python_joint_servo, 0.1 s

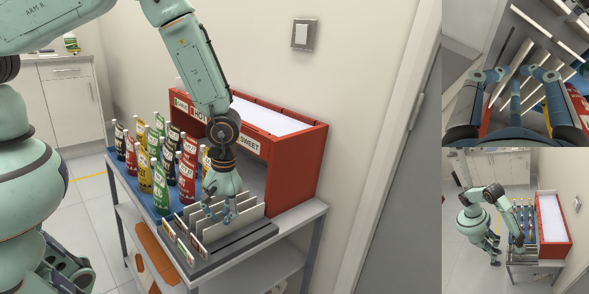R joints 36 54 97 8 25 -133, 398 -311 90, 0 0 -100, 1 100 0, 21, tips 0 -19 146, 16 9 147, -16 9 146. Torso joints 306. Base. Camera 57 -773 571, 52 73 -44, 82 -58 2
arm.servo_j([0.634, 0.936, 1.700, 0.137, 0.428, -2.320])
arm.gripper.move(0.021)
arm.move_thumb(0.000, -0.019, 0.146)
arm.move_index(0.016, 0.009, 0.147)
arm.move_middle(-0.016, 0.009, 0.146)
torso.move(0.306)
base.move(0.000, 0.000, 0.000)

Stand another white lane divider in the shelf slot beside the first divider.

arm.servo_j([0.631, 0.962, 1.683, 0.139, 0.419, -2.318])
arm.move_middle(-0.015, 0.009, 0.146)
